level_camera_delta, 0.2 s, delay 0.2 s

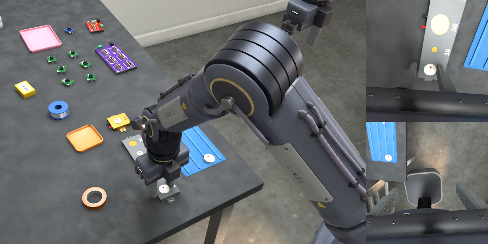R 295 471 744, 0 100 0, 74 0 67, 110. L 11 740 544, 2 100 3, 80 -3 60, 37. Camera 1544, 6 70 72, 100 -8 0

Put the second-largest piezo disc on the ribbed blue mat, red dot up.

R500500500 L497500498497500505492
